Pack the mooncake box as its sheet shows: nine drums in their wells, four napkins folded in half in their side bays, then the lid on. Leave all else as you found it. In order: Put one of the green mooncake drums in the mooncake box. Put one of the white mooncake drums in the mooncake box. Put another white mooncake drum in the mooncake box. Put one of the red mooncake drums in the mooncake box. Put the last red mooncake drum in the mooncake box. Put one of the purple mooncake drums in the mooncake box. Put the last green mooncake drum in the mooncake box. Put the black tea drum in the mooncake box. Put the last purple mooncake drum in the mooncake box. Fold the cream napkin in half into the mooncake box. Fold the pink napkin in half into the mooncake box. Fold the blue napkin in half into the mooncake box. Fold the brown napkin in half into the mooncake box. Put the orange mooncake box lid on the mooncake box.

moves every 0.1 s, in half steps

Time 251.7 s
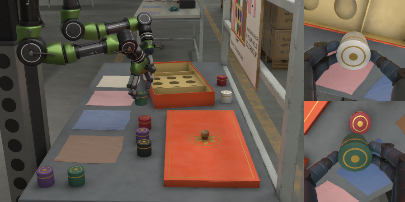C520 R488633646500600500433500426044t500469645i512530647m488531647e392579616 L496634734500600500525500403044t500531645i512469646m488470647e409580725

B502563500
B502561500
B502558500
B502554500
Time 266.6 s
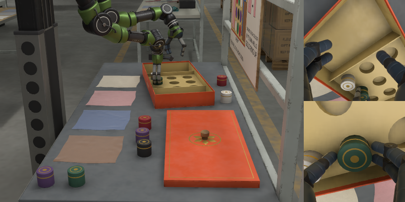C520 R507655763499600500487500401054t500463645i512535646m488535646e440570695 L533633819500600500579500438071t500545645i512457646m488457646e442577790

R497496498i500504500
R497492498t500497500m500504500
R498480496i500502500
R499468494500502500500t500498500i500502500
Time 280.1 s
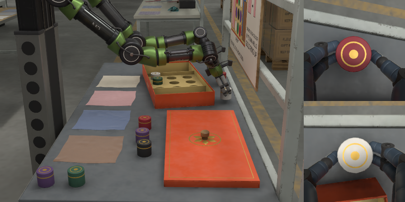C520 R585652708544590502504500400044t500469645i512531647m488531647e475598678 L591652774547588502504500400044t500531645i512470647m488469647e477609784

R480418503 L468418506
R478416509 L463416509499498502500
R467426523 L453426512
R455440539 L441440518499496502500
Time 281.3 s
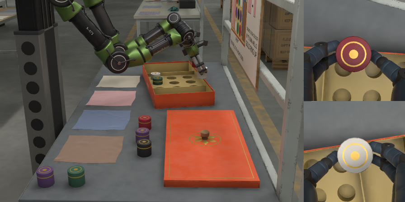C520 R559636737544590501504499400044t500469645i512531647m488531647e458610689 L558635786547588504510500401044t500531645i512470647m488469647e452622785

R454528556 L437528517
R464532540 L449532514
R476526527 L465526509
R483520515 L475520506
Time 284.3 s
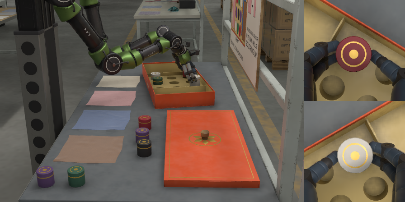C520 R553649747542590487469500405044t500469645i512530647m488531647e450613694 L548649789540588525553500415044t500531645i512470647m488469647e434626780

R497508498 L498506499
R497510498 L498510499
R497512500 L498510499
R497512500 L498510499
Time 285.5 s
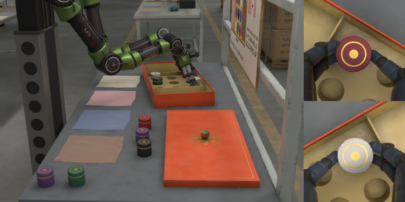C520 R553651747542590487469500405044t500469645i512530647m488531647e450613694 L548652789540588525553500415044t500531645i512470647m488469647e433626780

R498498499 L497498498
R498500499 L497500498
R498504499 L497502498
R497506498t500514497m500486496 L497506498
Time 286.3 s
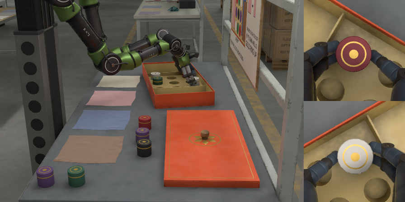C520 R552652747542590487469500405044t500469645i512530646m488531646e449613694 L547653789540588525553500415044t500531645i512470647m488469647e433626780

hold
L498494499
hold
hold
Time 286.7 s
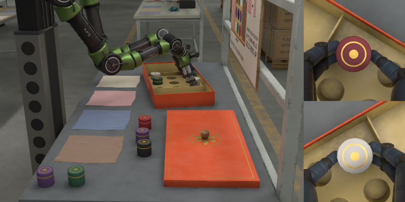C520 R553652747542590487469500405044t500469645i512530646m488531646e450613694 L548652789540588525553500415044t500531645i512470647m488469647e433626780

hold
hold
L500498497502498501500
R498498499500500503500
R498498499501500506500 L498498499500500503500
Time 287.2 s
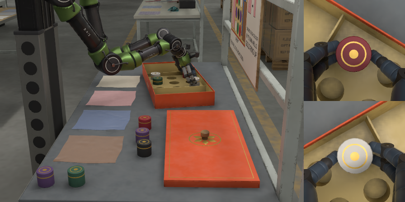C520 R552652747541590487469500405044t500469645i512530646m488531646e450613694 L548652789539588525553500415044t500531645i512470647m488469647e433626780

hold
R498500499502500504500 L498500499
R497502498 L498502499
R497506498 L498504499
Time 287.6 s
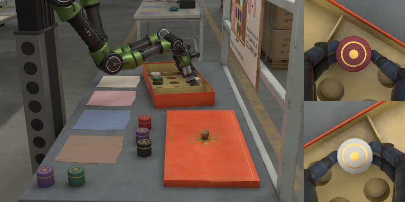C520 R553652747539591487469500405044t500469645i512530646m488531646e451613694 L548653789538589525553501415044t500531645i512470647m488469647e434626780

R497508498 L497506498
R498508499 L497508498
R498508499 L497508498
R498508499 L498506499
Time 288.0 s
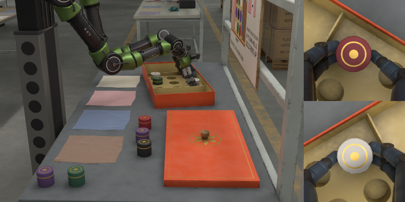C520 R552654747539591487469500405044t500469645i512530646m488531646e450613694 L548654789538589525553501415044t500531645i512470647m488469647e433626780

R498508499 L498506499
R497506498
R497504498
hold
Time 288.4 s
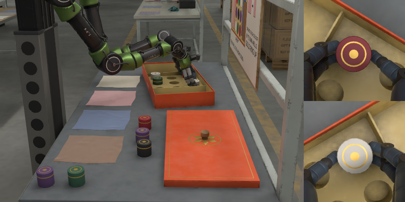C520 R552655746539591487469500405044t500469645i512530646m488531646e450613694 L548655789538589525553501415044t500531645i512470647m488469647e433626780

hold
hold
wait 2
R498500499
hold
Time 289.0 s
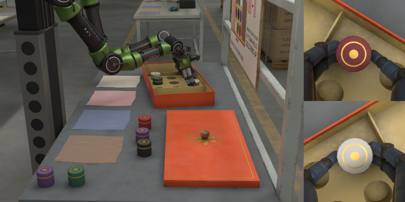C520 R552655746539591487469500405044t500469645i512530646m488531646e450613694 L548655789538589525553501415044t500531645i512470647m488469647e433626780

hold
Rt500511498i500490498m500490498 L498498499t500488497i500511497m500511497
Rt500504499i500496499m500496499 Lt500496499i500504499m500504499
Rt500499500i500501500m500501500 Lt500501500i500499500m500499500
Rt500498500i500502500m500502500 Lt500502500i500498500m500498500
Rt500497500i500503500m500503500 Lt500503500i500497500m500497500
Rt500497500i500504500m500504500 Lt500504500i500496500m500496500
Rt500497500m500503500
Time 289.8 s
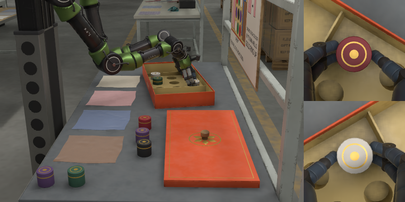C520 R553656746539591487469500405052t500465645i512534646m488534646e450613694 L548655789538589525553501415053t500535645i512466646m488465647e433626780

Ri500503500m500501500 Lm500498500
Rm500501501
Rt500499500 Li500499500
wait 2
R498494499 L498494499
R498488499t500499500i500501500 L498488499t500501500i500499500
R498476499 L498476499
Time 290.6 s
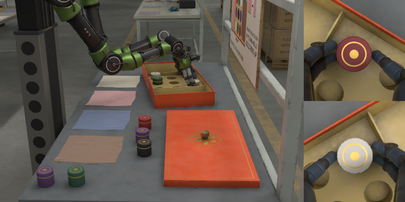C520 R553655747539591487469500405055t500463645i512536646m488536647e450613694 L548655789538589525553501415055t500537645i512464646m488464647e433626780

R497466498m500501500 L497466498m500499500
R496454492i500501500 L495456496t500501500
R492448484500502503500t500498500i500502500m500502500 L495448494499500502500t500502500i500498500m500498500
R487448467501504506500 L493448487496500505500
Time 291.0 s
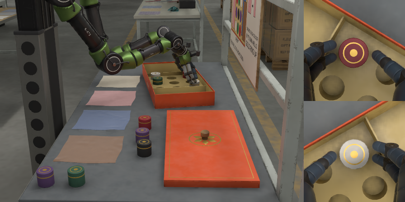C520 R552649746539591488469500405057t500462645i512537646m488537647e451613694 L547649789538589525553501415057t500538645i512464646m488464646e435626780

R482452448502508507500t500497500i500503500m500502500 L491452478495500506500t500503500i500497500m500497500
R473460424503510510500t500498500i500502500m500502500 L489460469494500508500t500502500m500498500
R466468403504514511500t500498500i500503500m500503500 L486468462493502512500t500503500i500497500m500497500
R460476388505516514500i500502500 L484476455492502514500
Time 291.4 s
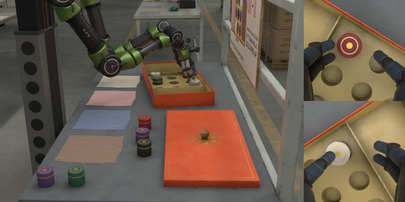C520 R549642735534593487465500406062t500460645i512539646m488539647e449615690 L546642785535591522553500415062t500540645i512461646m488461646e438626780

R457480379506518515500t500497500i500503500m500503500 L482478451491502515500t500503500i500497500m500497500
R455482375506518515500 L483482449491502515500
R453484371508518516500t500497500i500503500m500503500 L482484448491502515500t500502500i500497500m500497500
R453484371508518516500 L482484448491502515500i500498500
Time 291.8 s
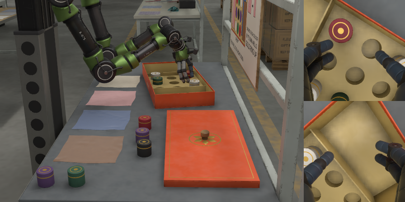C520 R542639716525596488456501410067t500457645i512542646m488541647e444619682 L543640777527595517552500415068t500543645i512458646m488459646e442625780

R453486371506518515500t500498500i500502500m500502500 L479484446489504514500t500502500i500498500m500498500
R453488371506520515500 L478486440490504513500
R453490371506522512500m500501500 L476490436493506512500m500499500
R452492372506526512500 L475492428494508511500
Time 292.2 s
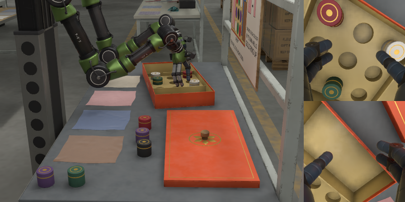C520 R535637695517598490446501416070t500456645i512543646m488543647e439621674 L540638767520597511550500413071t500545645i512457646m488457646e444624778

R449496373505528509500 L471494422495508509500
R449498373504530508500 L469496416495510506500
R449500373504532508500 L467498412496510505500
R449500373504532505500 L465500408496512505500
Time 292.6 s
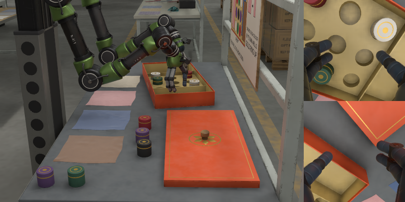C520 R527637675510599491433500425070t500455645i512543646m488543647e433623669 L536637754516598508546500411071t500545645i512457646m488457646e444625776

R448500374504532505500 L465500408496512505500
R448500374504532505500 L465500408496512505500
R448500374504532505500 L467500409496512505500
R451500374504532505500 L467500409496512505500
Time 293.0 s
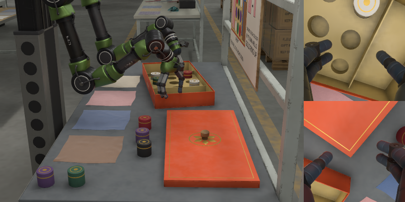C520 R519637654506600493421500439070t500455645i512543646m488543647e428625664 L530637739514599506540500408071t500545645i512457646m488457646e443625773

R449500373505532504500 L467500409496512505500
R448500374505534504500 L467500409499512504500
R448500374505534504500 L465500408499510504500
R448500374505532504500 L466500406498510503500
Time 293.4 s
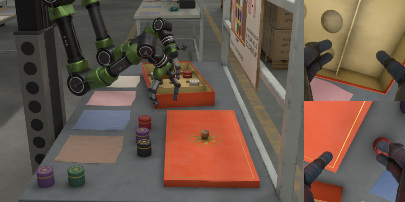C520 R511638634503600495411501454070t500455645i512543646m488543647e426625661 L525638724512599505534500406071t500545645i512457646m488457646e443624769

R448500374505532504500 L465500408496512505500
R445500374505532504500 L467500409496512505500
R442500379505532504500 L467500412496512505500
R434502383503532502500 L466500413498512506500
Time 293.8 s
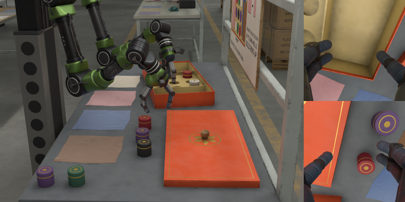C520 R502638613501600499404500471070t500455645i512543646m488543647e425624655 L520638709510599503528500404071t500545645i512457646m488457646e445623765

R426502390502530501500 L466502416499514504500
R416502400502530501500 L465502418498514503500
R408502404500530500500 L465502420498516503500
R401502409500530500500 L466504423498516503500
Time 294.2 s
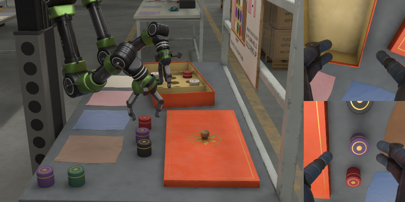C520 R490638596500600500401500487070t500455645i512543646m488543647e423624651 L515638695508600502520500402071t500545645i512457646m488457646e446622759

R399502412499530502500 L467502422498516503500
R398502413499528502500 L467504422498516503500
R396504412499528502500 L466504423499516504500
R396504412499528502500 L467502424499516504500
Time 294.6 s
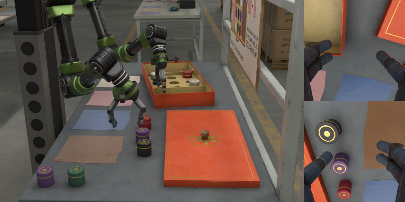C520 R474639581500600501400500503070t500455645i512543646m488543647e419624648 L510639682506600501511500401071t500545645i512457646m488457646e448620754

R396502412499528502500 L467502424499516504500
R396502412499528502500 L467502424498516503500
R396502412499530502500 L466504423499516502500
R396502412499530502500 L466504423499516502500
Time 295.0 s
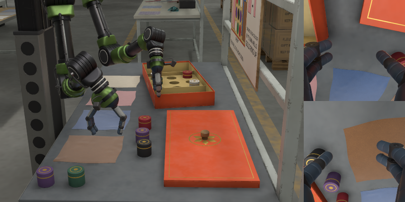C520 R457640567500600501402500519070t500455645i512543646m488543647e416623643 L504640670504600500502500400071t500545645i512457646m488457646e449617747

R395502414497530500500 L466502423500516503500
R396502412497528500500 L467502424499516504500
R395504414499528502500 L467502424498516503500
R396504412499528502500 L466504423498516503500
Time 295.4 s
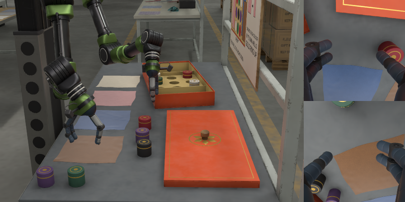C520 R441641552500600500406500535070t500455645i512543646m488543647e412621636 L499641657502600500493500400071t500545645i512457646m488457646e451614740

R396506415500528500500 L467506422499516502500
R399510417498526499500 L467512419500516503500
R403516423497522500500 L469516418500516503500
R414518434499518502500 L472520425499514502500
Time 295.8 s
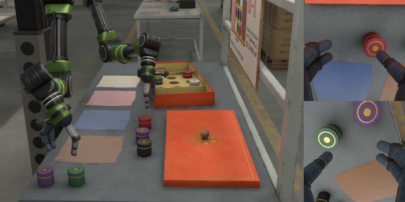C520 R424643538500600501412500548070t500455645i512543646m488543647e408617627 L494643644500600501484501401071t500545645i512457646m488457646e452609732

R427520447499514502500 L477520434497512500500
R446516461 L482518451497508500500
R464512475497506500500 L488514466
R480508487 L492508481500504500500
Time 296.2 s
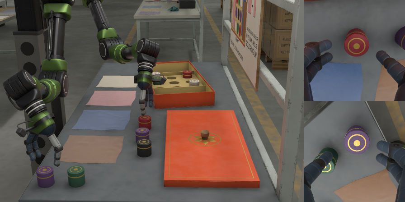C520 R415646530500600500416500554070t500455645i512543646m488543647e404615623 L491646634500600500479500402071t500545645i512457646m488457646e452604726

hold
hold
R497498500500500500500
hold
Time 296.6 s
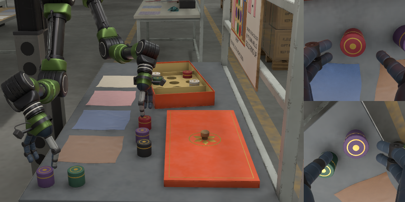C520 R414647529500600500416500554070t500455645i512543646m488543647e404614622 L491646633500600500478500402071t500545645i512457646m488457646e452604725

hold
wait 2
R499496504
R501496506 L498498506
R500496507 L500498507
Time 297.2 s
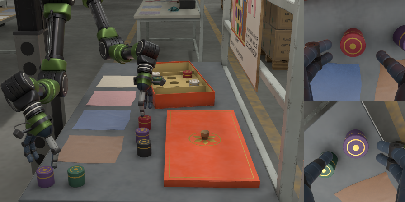C520 R414647530500600500416500554070t500455645i512543646m488543647e404614622 L491646633500600500478500402071t500545645i512457646m488457646e452604725

hold
hold
hold
R499502502 L499502502
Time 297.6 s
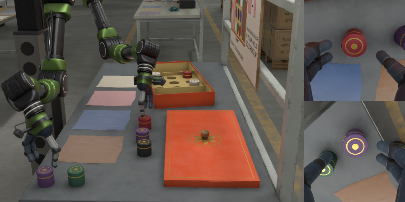C520 R414646530500600500416500554070t500455645i512543646m488543647e404615623 L491646634500600500478500402071t500545645i512457646m488457646e452604725

R499506502 L499506502
R499514502 L497514500
R499522502t500501500i500499500m500499500 L496522502t500499500i500501500m500501500
R498532503t500505500i500497500m500497500 L496532502t500495500i500503500m500503500
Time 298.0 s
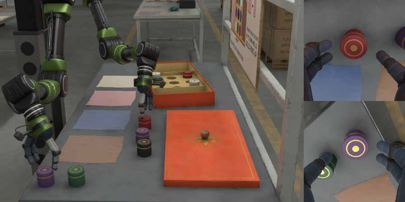C520 R414649530500600500416500554070t500456645i512543646m488543647e404615623 L491649633500600500478500402071t500544645i512457646m488457646e452604725

R499538504t500502500i500498500m500498500 L496538502t500498500i500502500m500502500
R499538504t500504500i500496500m500497500 L496538502t500496500i500504500m500504500
R498534503t500499500i500499500m500499500 L496536502t500501500i500501500m500501500
R498526503 L496526502
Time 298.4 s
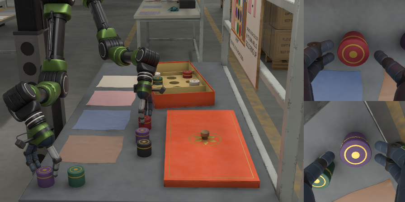C520 R414655530500600500416500554064t500459645i512540646m488541647e404616624 L491655633500600500478500402065t500541645i512460646m488460646e452605726

R499518502i500501500m500501500 L496518502t500501500i500499500m500499500
hold
hold
hold
L499500502
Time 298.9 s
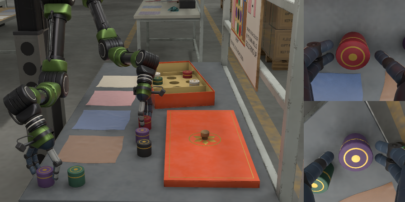C520 R414657530500600500416500554066t500458645i512541646m488541647e404616625 L490657633500600500478500402066t500542645i512459646m488459646e452605726

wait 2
Rt500505500i500495500m500495500 Lt500495500i500505500m500505500
hold
Rt500505500i500495500m500495500 Lt500495500i500505500m500505500
Rt500505500i500495500m500495500 Lt500495500i500505500m500505500
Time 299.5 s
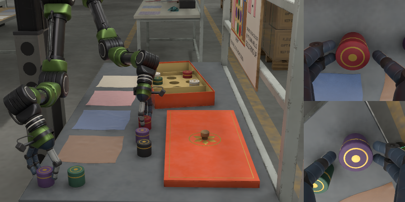C520 R414657530500600500416500554058t500462645i512537646m488537647e404616625 L490657633500600500478500402058t500538645i512463646m488463646e452605726

Rt500505500i500495500m500495500 Lt500495500i500505500m500505500
Rt500505500i500495500m500495500 Lt500495500i500505500m500505500
Rt500505500i500495500m500495500 Lt500495500i500505500m500505500
Rt500505500i500495500m500495500 Lt500495500i500505500m500505500
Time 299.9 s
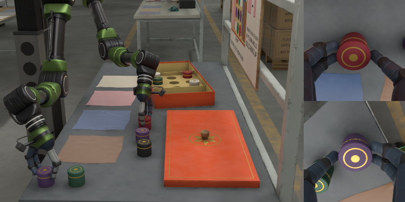C520 R414657530500600500416500554047t500467645i512532647m488532647e404616625 L490657633500600500478500402047t500532645i512468647m488468647e452605726

Rt500501500i500499500m500499500 Lt500500501i500501500m500501500
Rt500505499i500496499m500496499 Lt500495499i500504499m500504499
Rt500511497i500492498m500492498 Lt500489497i500508498m500509498
Rt500516496i500488497m500488497 Lt500484495i500512497m500512497
hold
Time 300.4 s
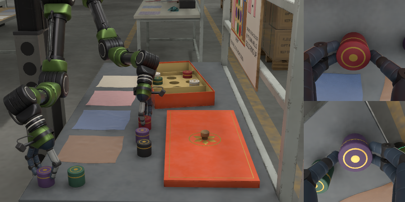C520 R414657530500600500416500554044t500470645i512531646m488531646e404616625 L490657633500600500478500402044t500530645i512469646m488469646e452605726

Ri500488497m500487497 Lt500485496i500513497m500513497
hold
Ri500488498
hold
hold
